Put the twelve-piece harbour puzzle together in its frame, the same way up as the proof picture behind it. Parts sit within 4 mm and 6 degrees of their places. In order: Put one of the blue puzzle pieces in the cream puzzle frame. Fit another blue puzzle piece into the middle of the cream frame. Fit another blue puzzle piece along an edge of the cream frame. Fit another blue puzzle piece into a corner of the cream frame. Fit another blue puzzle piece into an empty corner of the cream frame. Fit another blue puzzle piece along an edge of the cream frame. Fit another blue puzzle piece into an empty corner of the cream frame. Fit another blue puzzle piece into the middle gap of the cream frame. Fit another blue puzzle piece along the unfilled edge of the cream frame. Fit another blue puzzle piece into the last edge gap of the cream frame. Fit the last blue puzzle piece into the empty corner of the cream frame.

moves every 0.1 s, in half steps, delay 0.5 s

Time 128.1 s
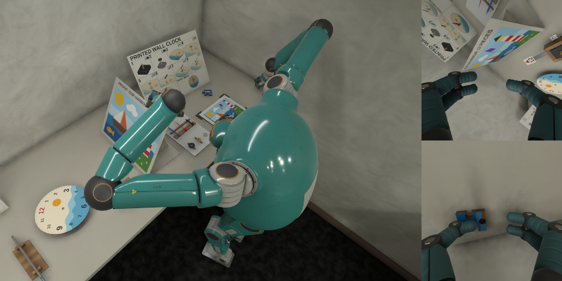C553 R599767542508597523434488574045t500468629i512531631m488531631e625646504 L457682413457576549484546413045t500531630i512469631m488469631e444660325

R491498492
R496492495t500498502
R499484498
R504478499496500501500t500500501
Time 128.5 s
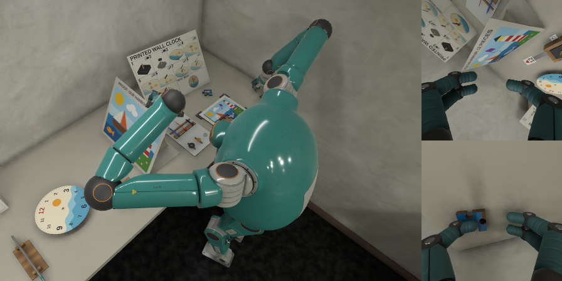C553 R594767537508597523434488574045t500469629i512531631m488531631e624646505 L457682413457576549484546413045t500531630i512469631m488469631e444660325

R517484488483502506500t500501499e520488478
R533494478470502510500e524492477
R536500475464502512500e520496483
R522502484478500510500
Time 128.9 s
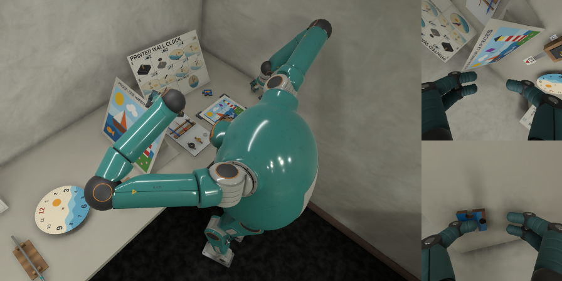C553 R592766535508597523434488574046t500467630i512531631m488531631e625645504 L457682413457576548484546413045t500531630i512469631m488469631e444660325

R506502494491500505500
R499500498498500501500
hold
R500500500
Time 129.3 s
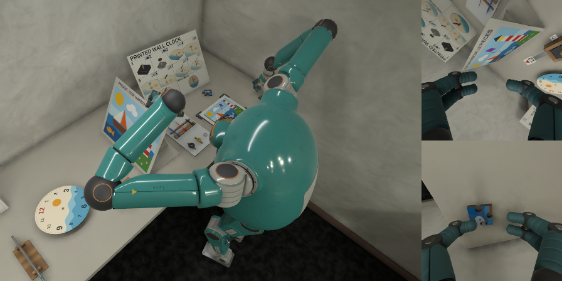C553 R597763532503600507435497576046t500468630i512531631m488531631e629643500 L457681413457576549484546413045t500531630i512469631m488469631e444660325

hold
hold
hold
R499500498
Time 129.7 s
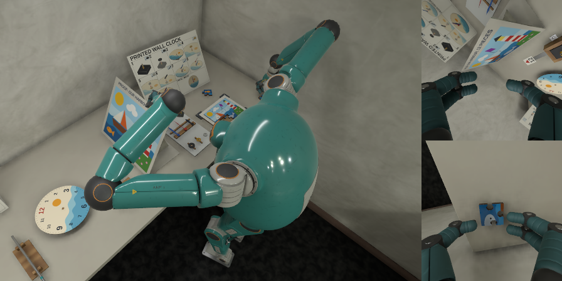C553 R598763530500600500435500576046t500468629i512531631m488531631e630643499 L457682413457576549484546413045t500531630i512469631m488469631e444660325

hold
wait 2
R500512500503500501500
R497522499503500503500
R497524499
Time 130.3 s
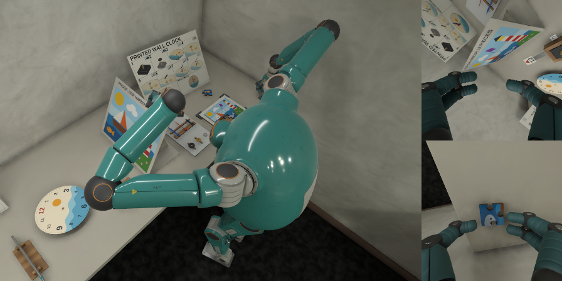C553 R598763530500600500435500576046t500468629i512531631m488531631e629643499 L457682413457576549484546413045t500531630i512469631m488469631e444660325

R500520500t500506500i500496500m500496500
R500512500t500507500i500495500m500495500
R500506500i500495500m500495500
Rt500501500i500498500m500498500
Rt500500499
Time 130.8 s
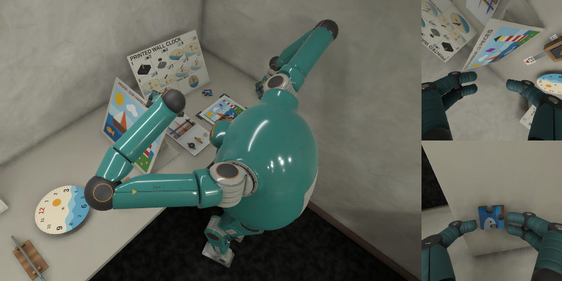C553 R598766530499600501435498576046t500468629i512531631m488531631e628644501 L457682413457576549484546413045t500531630i512469631m488469631e444660325

R500500500t500502499i500497499m500498499
R500498500t500502499i500498499
R500488500t500503499i500497499m500497499
R495470497
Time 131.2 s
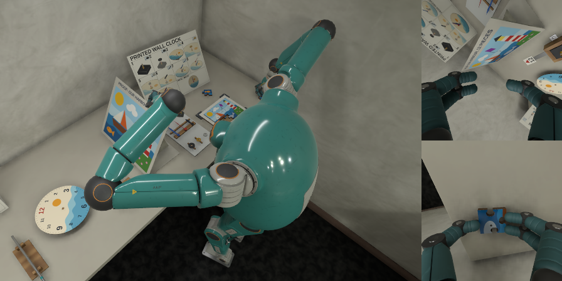C553 R598768530498600502435498576038t500472629i512527631m488527631e627645503 L457682413457576549484546413045t500531630i512469631m488469631e444660325

R471442489504498499500t500504498i500496499
R442420479508498499500t500505498m500496499
R412430471508496499500i500495499e511490483
R390456461e489512517
R378480453497494499500e465526546
R381494443494494500500
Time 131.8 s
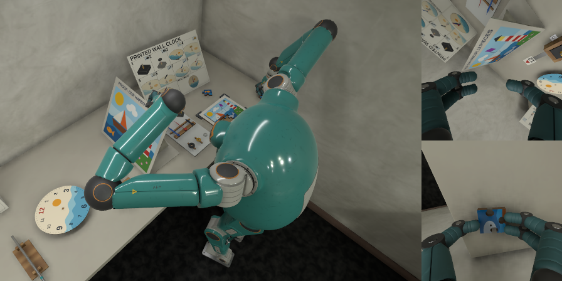C553 R597764529499600502435498576037t500473629i512527631m488527630e630642499 L457682413457576548484546413045t500531630i512469631m488469631e444660325

R393500433494494502500
R407500424496494501500
R424502414496494501500
R439506409496494499500
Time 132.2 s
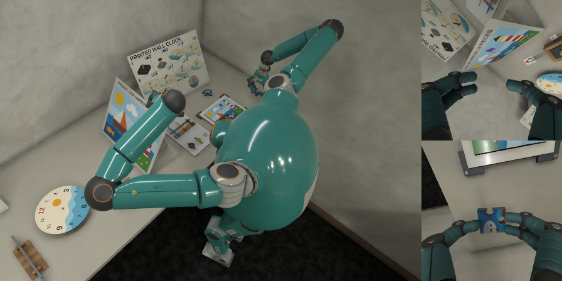C553 R577751522499600506433495574037t500473629i512527631m488527631e628643501 L457682413457576548484546413045t500531630i512469631m488469631e444660325

R453524412496496499500
R465542423496496499500
R478554442495496497500
R486554460e440540522
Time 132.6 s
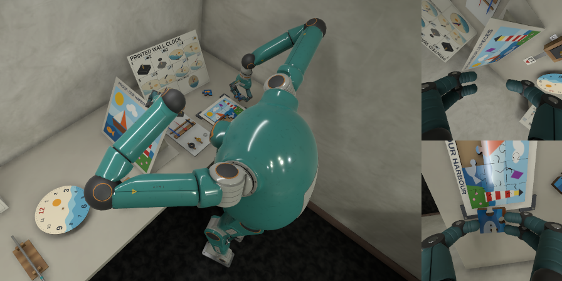C553 R554751507499600503430497571037t500473629i512527631m488527631e615650512 L457682413457576548484546413045t500531630i512469631m488469631e444660325

R495536480
R498512494
hold
hold
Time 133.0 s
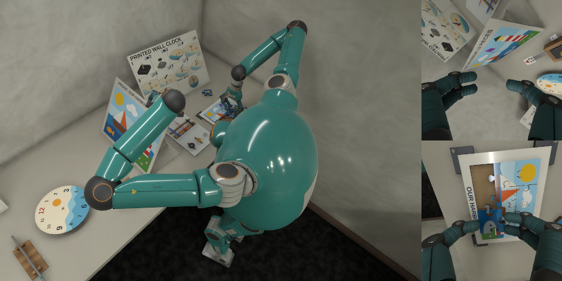C553 R545757490500600501427499568037t500473629i512527631m488527631e599660521 L457682413457576548484546413045t500531630i512469631m488469631e444660325

R501504502
R499508503501498502500
R501510502
R503508501
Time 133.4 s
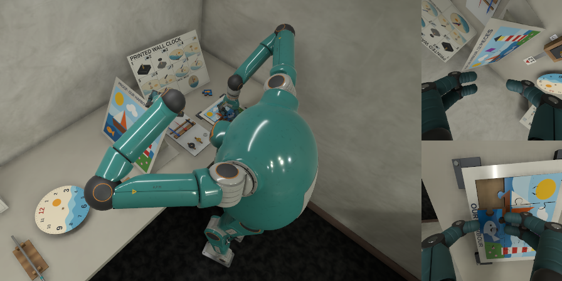C553 R544763486500600500427500568037t500473629i512527631m488527631e594663522 L457682413457576549484546413045t500531630i512469631m488469631e444660325

R503504503
hold
R498502501
hold
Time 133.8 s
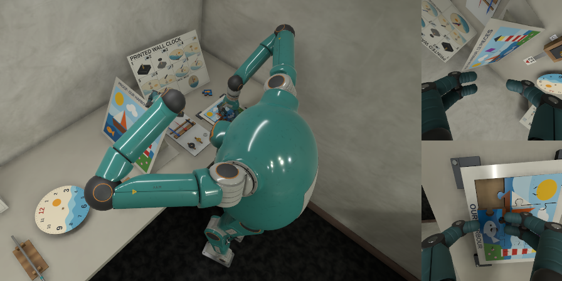C553 R543764486499600500426499567037t500473629i512527631m488527631e594664522 L457682413457576549484546413045t500531630i512469631m488469631e444660325

R499500498
hold
hold
R500502500
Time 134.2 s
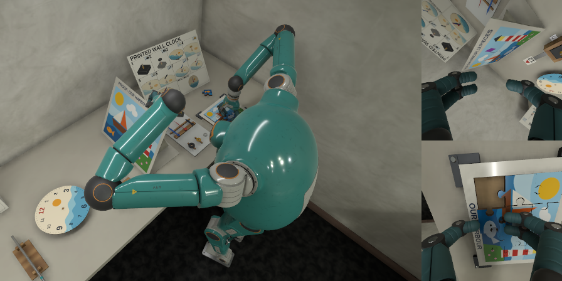C553 R544765486499600500426499567037t500473629i512527631m488527631e594664522 L457682413457576549484546413045t500531630i512469631m488469631e444660325

hold
hold
hold
R501500502500498500500
R501500502501496502500
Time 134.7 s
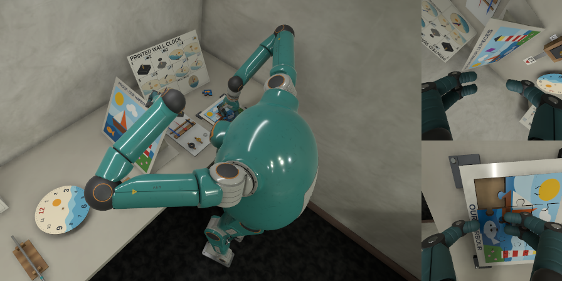C553 R544765486499600500426499567037t500473629i512527631m488527631e594664522 L457682413457576549484546413045t500531630i512469631m488469631e444660325

R501502502
R500506500
hold
Rt500504499i500496498m500497499
R502500499t500501500i500499500m500499500
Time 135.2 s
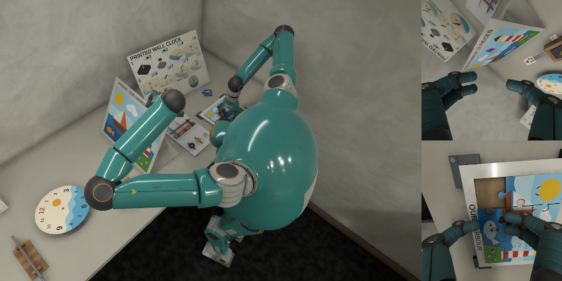C553 R544766486499600500425499566037t500473629i512527631m488527631e594664522 L457682413457576549484546413045t500531630i512469631m488469631e444660325

Rt500499500i500501500m500501500
R500496500t500498500i500503500m500503500
R500494500t500496500i500504500m500504500
R500486500
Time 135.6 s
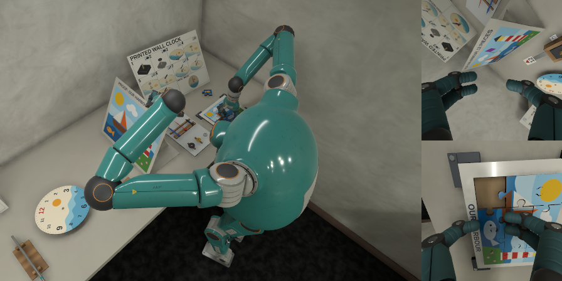C553 R544766486498600501425498566037t500473629i512527631m488527631e594665522 L457682413457576549484546413045t500531630i512469631m488469631e444660325

R499476503
R489456518500508500500
R477444539501518502500
R464456563501528502500
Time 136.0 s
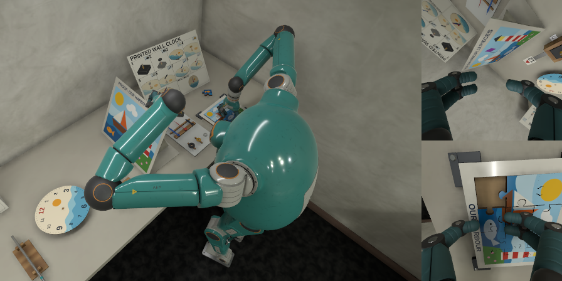C553 R544766486498600501425498566040t500471630i512528631m488529631e595664522 L457682413457576549484546413045t500531630i512469631m488469631e444660325

R457478580503534501500
R451492593506540506500
R447498600510544511500
R444498603508544510500
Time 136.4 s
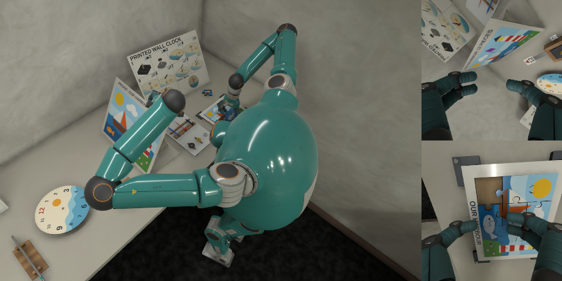C553 R542759489498600501428498569045t500469630i512531631m488531631e599659520 L457682413457576549484546413045t500531630i512469631m488469631e444660325

R446502601502542506500
R449514593493540498500e447516512
R456528582487534492500e439524512
R466538562487524494500
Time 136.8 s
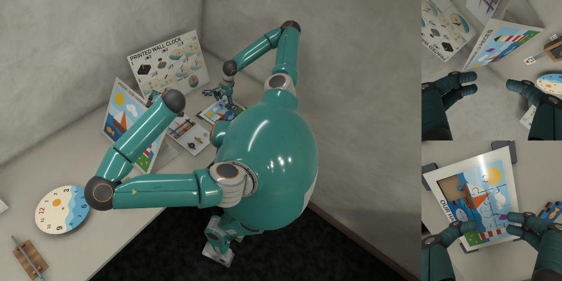C553 R534754504496600504445495584045t500469630i512531631m488531631e598658520 L457682413457576549484546413045t500531630i512469631m488469631e444660325

R482546540492516494500
R492530520
R497510505500504500500
R500500500
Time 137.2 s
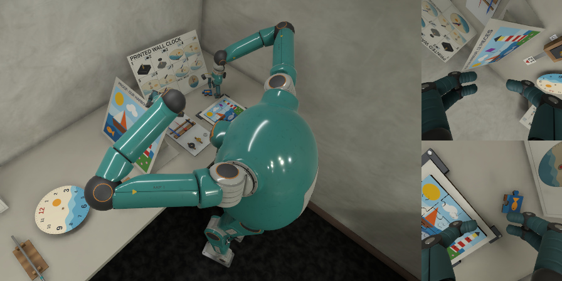C553 R521756528496600505478495597045t500469630i512531631m488531631e587662523 L457682413457576549484546413045t500531630i512469631m488469631e444660325

hold
R501502502502498499500
R501510504504498501500
R501520504506498500500
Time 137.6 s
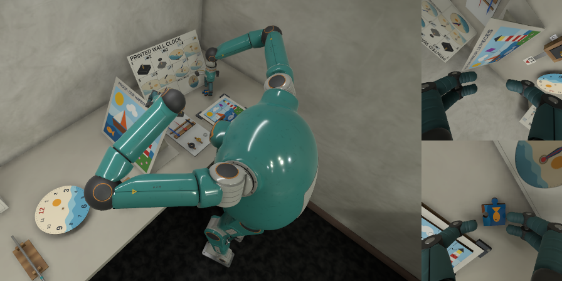C553 R518764535500600499488501599045t500469630i512531631m488531631e581667524 L457682413457576549484546413045t500531630i512469631m488469631e444660325

R503524503
R503520501t500507500i500495500m500496500
R500512500m500495500
R500506500i500494500m500495500
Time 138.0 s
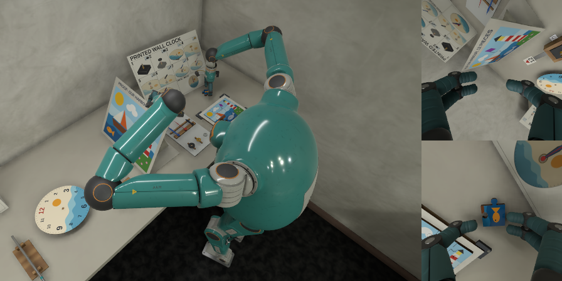C553 R518764535500600500488500599045t500469630i512531631m488531631e581667524 L457682413457576549484546413045t500531630i512469631m488469631e444660325

Rt500499500i500499500m500500499
Rt500501499i500498499m500499499
R500500500t500503498i500496498m500497499
R500496500t500502499i500497499
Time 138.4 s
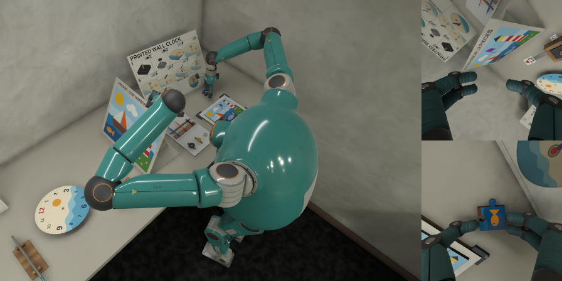C553 R518768536500600503487498599040t500472630i512529631m488529631e580669524 L457682413457576549484546413045t500531630i512469631m488469631e444660325

R500486500t500503499
R499472498501502504500t500504498i500496498m500497499
R505446484510516509500t500505498m500496499
R511426469517534518500
R516442454517550524500
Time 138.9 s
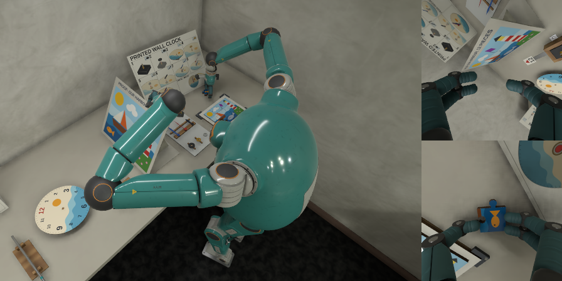C553 R518769536500600503487497599037t500473630i512527631m488527630e580669524 L457682413457576549484546413045t500531630i512469631m488469631e444660325

R519472443513560525500
R520492434502572525500
R520498430491582522500
R522500429482586517500
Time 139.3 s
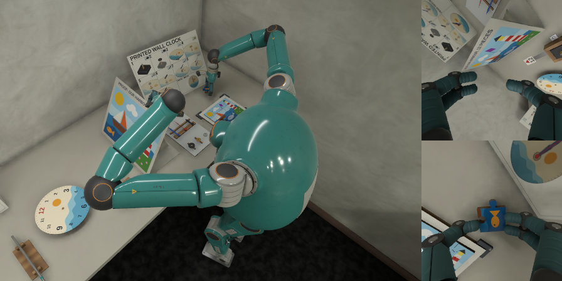C553 R519760534496600508496492600037t500473630i512527631m488527630e584666523 L457682413457576549484546413045t500531630i512469631m488469631e444660325

R522502427477586512500e500498500
R522502427472586505500e490498501
R520500430468588498500
R522502429470588493500
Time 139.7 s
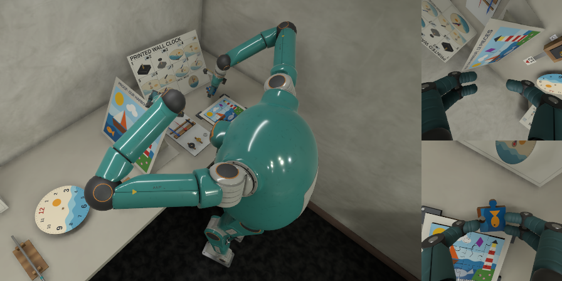C553 R523754520484597520552490585037t500473630i512527631m488527631e596660521 L457682413457576549484546413045t500531630i512469631m488469631e444660325

R520498428477588493500
R522502427484588495500
R522502427489588498500
R520512434493582498500
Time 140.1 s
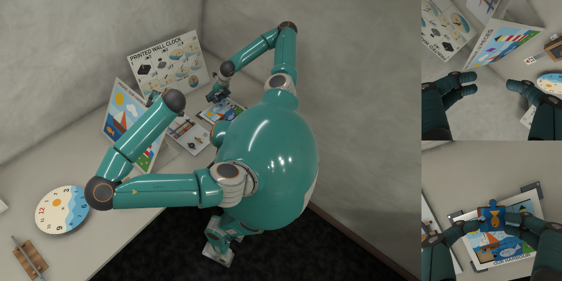C553 R528754504491599511593505537037t500473630i512527631m488527631e595660521 L457682413457576548484546413045t500531630i512469631m488469631e444660325

R518526441492572496500e468526507
R512540456495554497500
R507546472497536499500
R506534485497520499500
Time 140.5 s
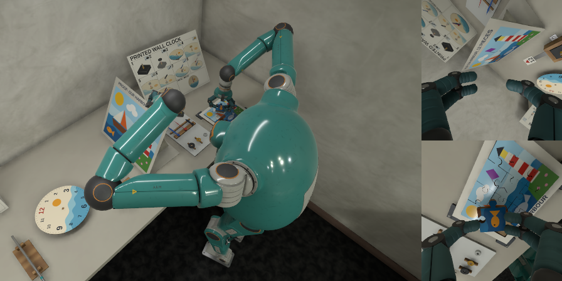C553 R533754488498600502596503472037t500473630i512527631m488527631e591663522 L457682413457576549484546413045t500531630i512469631m488469631e444660325

R503514495
hold
hold
R497504503499500498500
